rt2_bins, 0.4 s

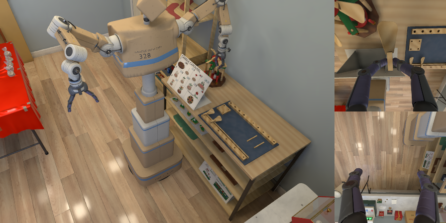R 287 -521 525, 0 0 -100, 0 100 0, 126, tips 0 -74 146, 0 74 147. L 146 539 318, 0 1 -100, 100 3 0, 6, tips 0 11 146, 0 -11 146. Base. Camera 1283 -609 1417, -59 36 -72, 50 86 2

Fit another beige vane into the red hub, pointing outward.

0 128 128 128 128 128 128 0 128 128 128 128 128 128 73 182 133 131 130 138 255 128 128 128 128 128 128 128 128 128
